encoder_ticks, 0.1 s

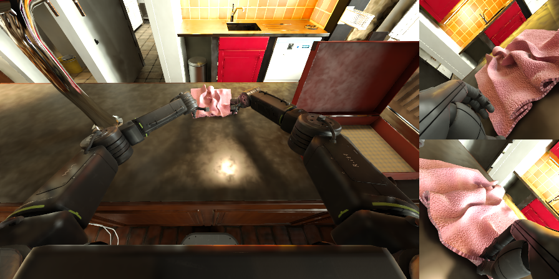R joints 75 16 -89 41 76 -36 11, 733 -128 14, 7 3 -100, 95 31 7, 0, tips 13 33 105, 18 43 106, 3 41 104, -10 38 102, -23 40 92. L joints 66 18 -74 67 27 -60 60, 696 81 38, 17 0 -99, -98 -5 -17, 34, tips 13 -16 104, 17 -63 105, 3 -62 106, -10 -63 102, -23 -65 92. Torso joints 833. Base. Head 0 52. Camera 128 0 536, 62 0 -79, 0 -100 0
2898,2235,1038,2511,2908,1640,2173,0,13,33,105,18,43,106,3,41,104,-10,38,102,-23,40,92,2797,2255,1209,2813,2350,1367,2734,34,13,-16,104,17,-63,105,3,-62,106,-10,-63,102,-23,-65,92,833,0,0,2048,2049,2639

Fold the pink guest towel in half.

2893,2228,1039,2497,2913,1643,2162,0,20,75,75,15,17,91,4,29,97,-10,38,102,-24,40,92,2794,2258,1210,2822,2346,1364,2738,34,13,-15,104,17,-63,105,3,-62,106,-10,-63,102,-24,-65,92,833,0,0,2048,2049,2639
